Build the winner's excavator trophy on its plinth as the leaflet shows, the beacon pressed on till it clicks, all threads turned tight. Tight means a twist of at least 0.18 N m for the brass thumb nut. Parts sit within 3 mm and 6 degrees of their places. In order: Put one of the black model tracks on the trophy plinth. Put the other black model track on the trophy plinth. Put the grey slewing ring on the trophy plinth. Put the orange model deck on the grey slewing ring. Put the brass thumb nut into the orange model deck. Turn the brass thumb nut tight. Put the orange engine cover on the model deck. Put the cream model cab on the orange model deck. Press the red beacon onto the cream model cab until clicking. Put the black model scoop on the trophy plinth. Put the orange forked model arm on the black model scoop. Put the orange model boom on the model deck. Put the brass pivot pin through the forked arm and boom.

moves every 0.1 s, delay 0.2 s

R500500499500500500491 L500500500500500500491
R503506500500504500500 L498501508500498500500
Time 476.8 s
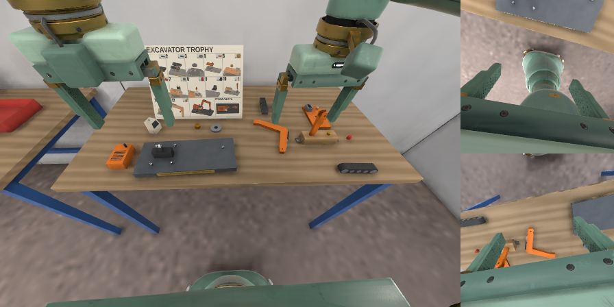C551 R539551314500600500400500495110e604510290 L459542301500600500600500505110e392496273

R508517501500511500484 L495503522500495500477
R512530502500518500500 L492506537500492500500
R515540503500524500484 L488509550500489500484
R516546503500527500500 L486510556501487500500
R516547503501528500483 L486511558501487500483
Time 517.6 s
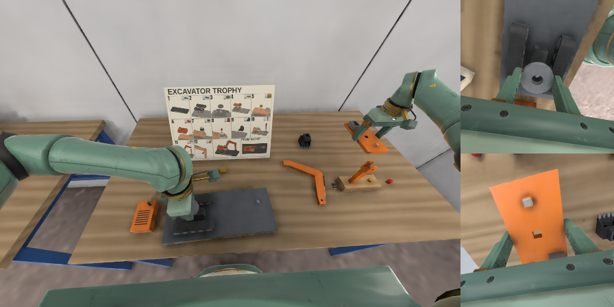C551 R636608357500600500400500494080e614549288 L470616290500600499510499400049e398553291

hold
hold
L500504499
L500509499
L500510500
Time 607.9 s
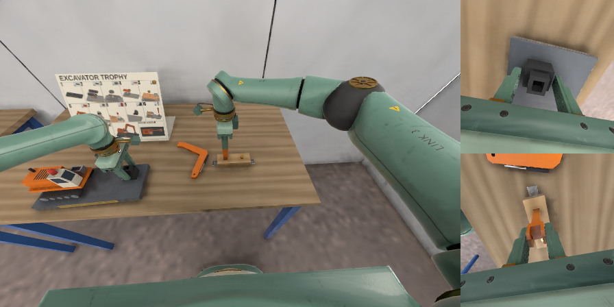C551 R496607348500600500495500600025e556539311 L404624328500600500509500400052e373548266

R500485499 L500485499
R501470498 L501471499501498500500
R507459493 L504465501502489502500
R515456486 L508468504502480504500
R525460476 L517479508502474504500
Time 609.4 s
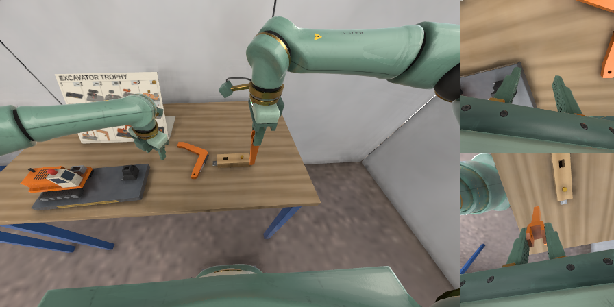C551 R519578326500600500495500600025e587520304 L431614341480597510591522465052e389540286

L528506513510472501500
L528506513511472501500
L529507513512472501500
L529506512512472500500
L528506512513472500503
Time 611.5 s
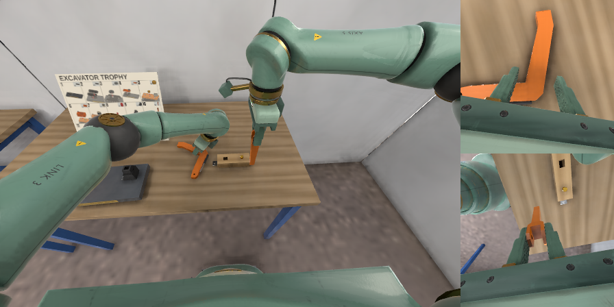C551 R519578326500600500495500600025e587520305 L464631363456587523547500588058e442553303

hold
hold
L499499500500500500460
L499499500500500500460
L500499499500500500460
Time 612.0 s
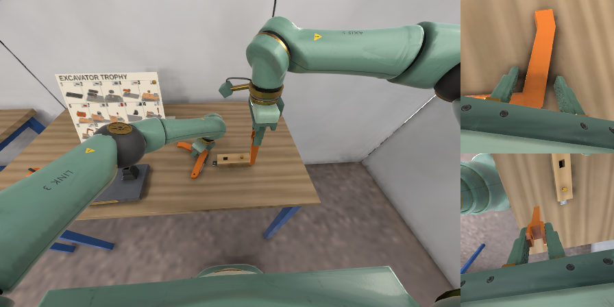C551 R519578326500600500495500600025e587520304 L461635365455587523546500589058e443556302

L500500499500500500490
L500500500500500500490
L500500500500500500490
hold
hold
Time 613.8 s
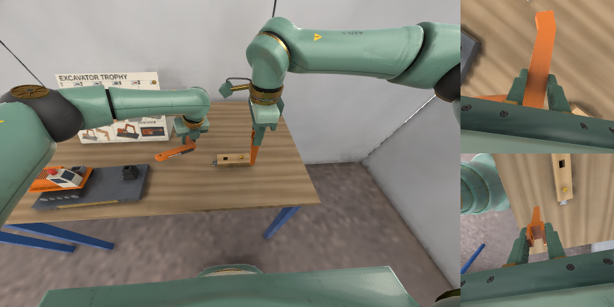C551 R519578326500600500495500600025e587520304 L457609354467593518589524539031e421538303

L493470482488528500500
L493470482489528499500
R499500501 L493469482490528499500
R492500509500502500500 L493470482490528498500
R484502521500504500500 L493469482491529498500
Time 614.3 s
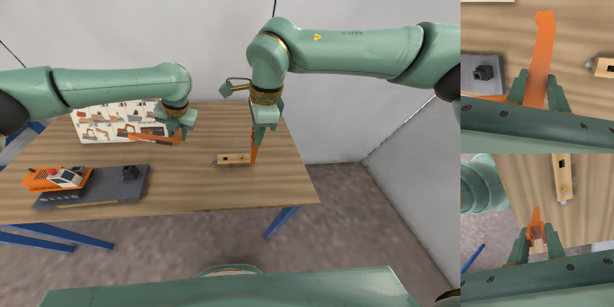C551 R519578326500600500495500600025e587520304 L453594345477596513595525483031e407530298

R476503533500506500500 L493470482492529498500
R470504541501508500500 L493470482492529498500
R467505544501509500500 L493470482492530498500
R469506541501509501500 L493470482493529497500
R476510532502507501500 L493470482494529497500
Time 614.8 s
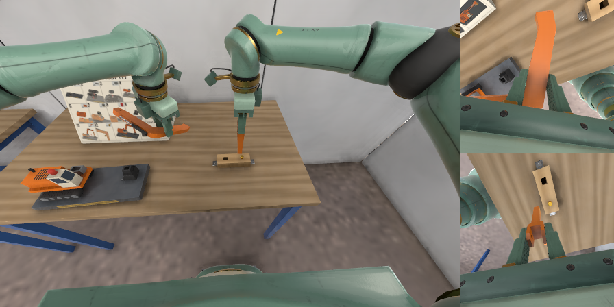C551 R508579342501600499505501600025e573521308 L450578335486599508573515433031e397525292

R485514521502505500500 L492470481495530496500
R493510510501503500500 L492471479496530496500
L492476479496528496500
L494489483497524497500
L497503489498518498500
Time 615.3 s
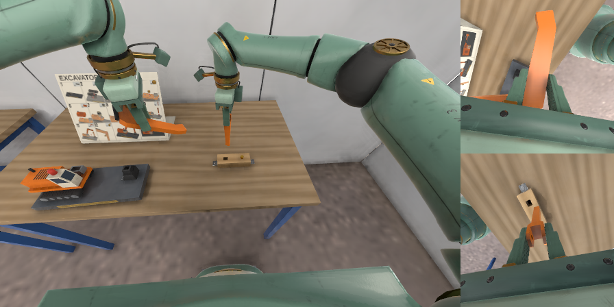C551 R499584354500600500515500599025e555526310 L445563325497600503527504404031e389521285

L498505495498510499500
R500500500
hold
L501499499
hold
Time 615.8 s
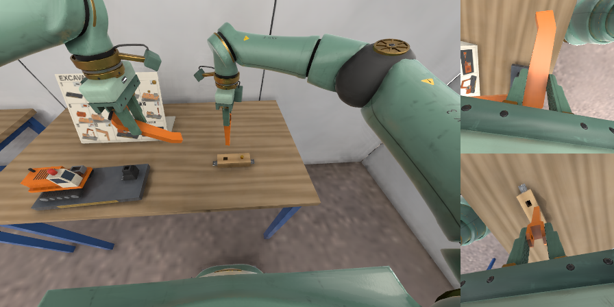C551 R499585355500600500515500599025e555526310 L444563321500600499505499400031e385523282

hold
hold
L500500499
hold
L500499499
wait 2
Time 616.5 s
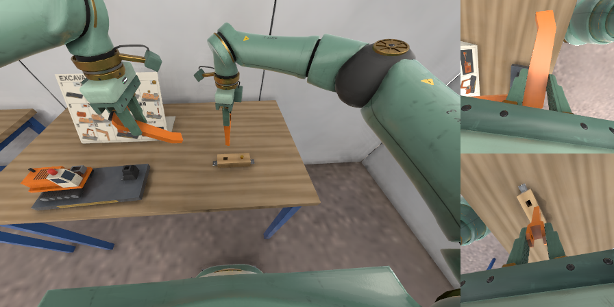C551 R499585355500600500515500599025e555526310 L444563321500600500505500400031e385523282

B499502501
B498507504
B498515509
L498500499501500499500 B496524514
B494532518
B493538522
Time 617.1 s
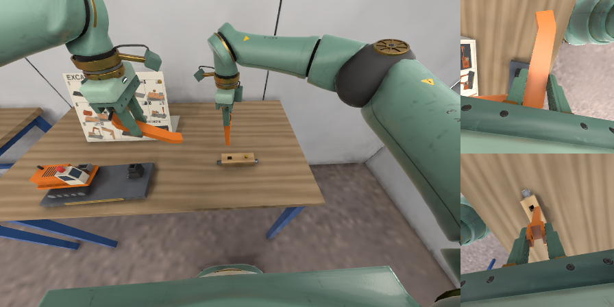C551 R498585355500600500515500599025e556526310 L444563321499600500505500400031e386523283

B493543525
B492546527
B491550528
B491550528
B491549528
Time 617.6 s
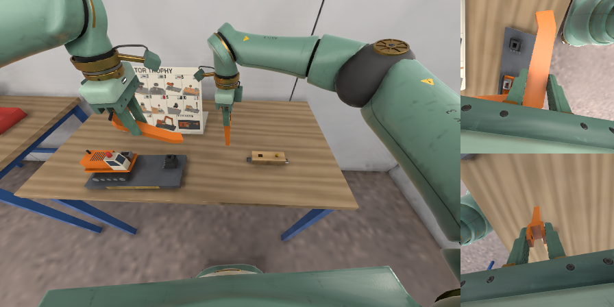C551 R498585354500600500515500599025e558526310 L444563321500600500505500400031e388524283

B491547527
L501499499 B492543525
B493538522
B495532518
B496525514
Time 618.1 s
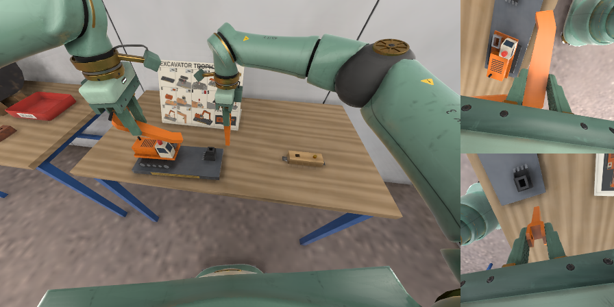C551 R499585355501600500515500599025e558526310 L444563321500600500505500400031e388524283

B497517510
B499508505
hold
R503500500500500501500
hold
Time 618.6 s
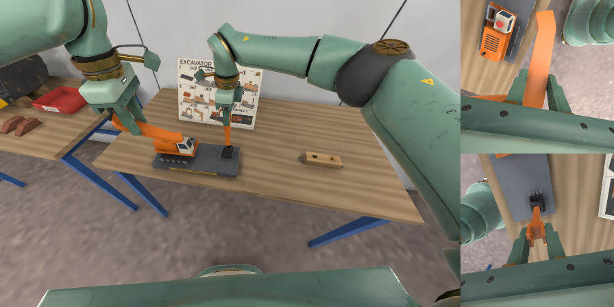C551 R499584355501600500515500599025e555526310 L444563321501600500505500400031e385524282

R499499499
hold
hold
hold
hold
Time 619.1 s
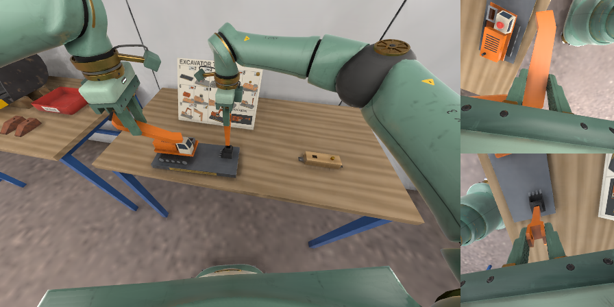C551 R499585355500600500515500599025e555526310 L444563321500600500505500400031e385524282

hold
R501501498
R502503498501499500500
R502506499
R501509499
R500510499
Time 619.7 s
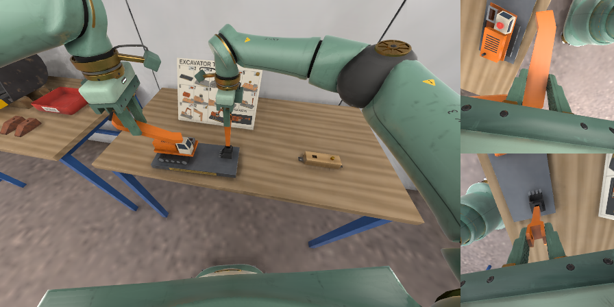C551 R499585354500600500514500599025e556526310 L444563321500600500505500400031e385524282

R500508500
R500504500
R500501499
hold
hold
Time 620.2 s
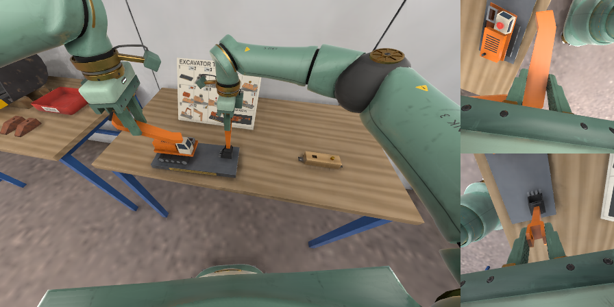C551 R499590354500600501514499599025e556529311 L444563321500600500505500400031e385524282

R501505500
R501510500500500500510
R500507499
R500502499
hold
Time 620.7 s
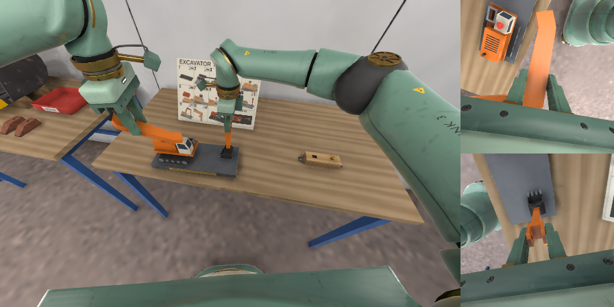C551 R499592354500600501514499599035e556530311 L444563321500600500505500400031e385524282

hold
hold
hold
R500484499 L503500504504505501500
R501467498 L506500509509512502500
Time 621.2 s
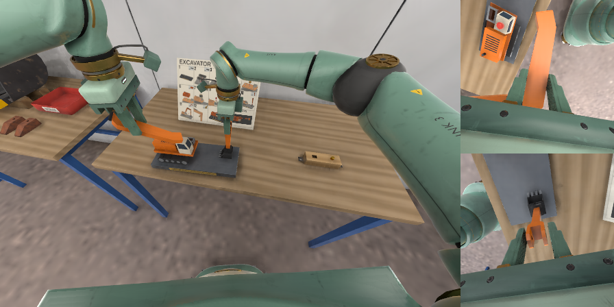C551 R499593354500600501514499599035e556530311 L444563321500600500505500400031e385524282

R508455494 L508501513514517503500
R517449489 L510502517517521504500
R528450482 L511503519518522506500
R535459477 L511503519518522508500
R534472478 L511503519518522509500
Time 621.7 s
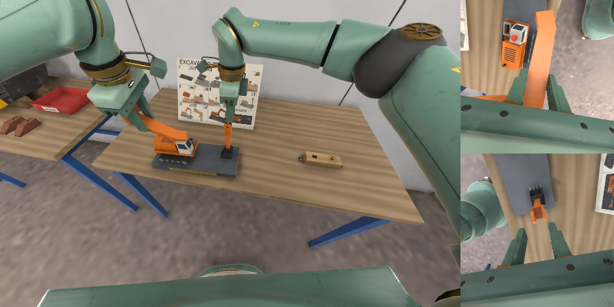C551 R503575352500600501514499599035e561519309 L447564327498598519481518404031e386528284

R525487483 L511503518518521510500
R513495491 L510504519518521512500
L510504519518520514500
R500500499 L510504518518519515500
L510504517517518516500
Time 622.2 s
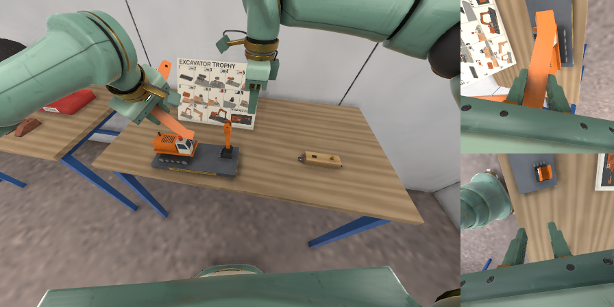C551 R516563343499600501514499599035e578511305 L453566338496586550440538430031e389540287

L510505516517517518500
L509506516517516519500
L510506516518515520500
L509506515517513520500
L509508513517512521500
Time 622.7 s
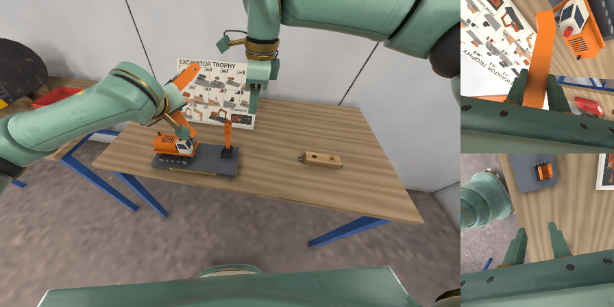C551 R517563343500600501514500599035e578511305 L458569347494564576411531467031e394552288

L508509512517511522500
L507510511517510524500
L506511509517508524500
L505513507516506524500
L503513504515505523500
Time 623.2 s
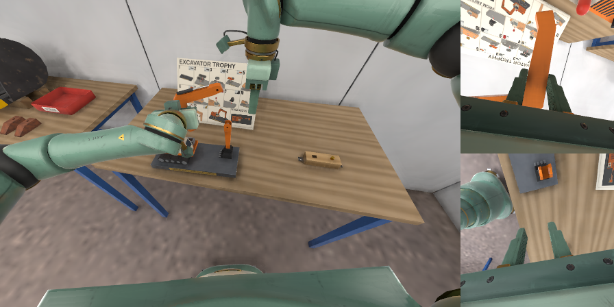C551 R517563343500600500514500599035e578511305 L463573355492534594400498492031e396557288

L502511502513503520500
L501508500510502515500
L500504499506501508500
L500501499
L500500500500500500500
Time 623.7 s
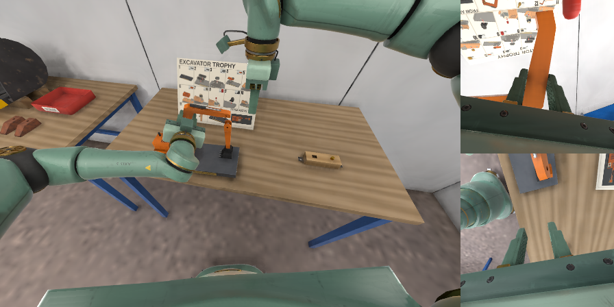C551 R517563343500600500514500599035e578511305 L465579357492506600408461495031e399560289

hold
hold
L501503499
L502507500
L502508501
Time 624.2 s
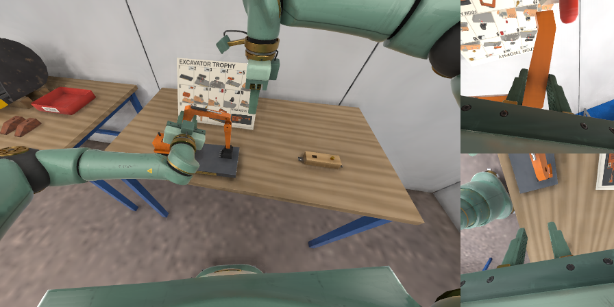C551 R517563343500600500514500599035e578511305 L465580357492504600409459494031e399560289

L502507502
L501506502
L500505502
L499503500
L500501498
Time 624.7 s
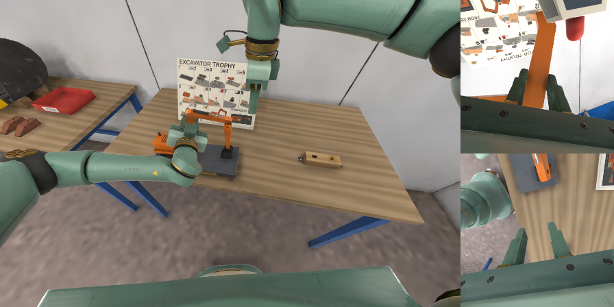C551 R517563343500600500514500599035e578511305 L465584358492504600409459494031e401562289

L500500497499500500500
L500499497497500500500
L499499498492500501500e498491502
L500500499487500502500
L500501499484500502500
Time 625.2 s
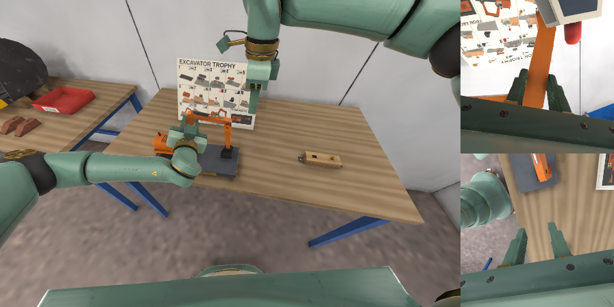C551 R517563343500600500514500599035e578511305 L465585358492507599409459496031e401563289

L501501499484500502500
L501501499485500502500
L501501500486500501500
L500501500488500501500
L500501501491500501500
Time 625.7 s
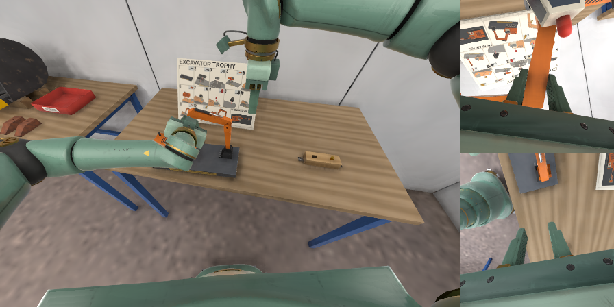C551 R517563343500600500514500599035e578511305 L465586358491535593411456508031e400556291

L500500500495500501500
hold
hold
L500500500
hold
hold
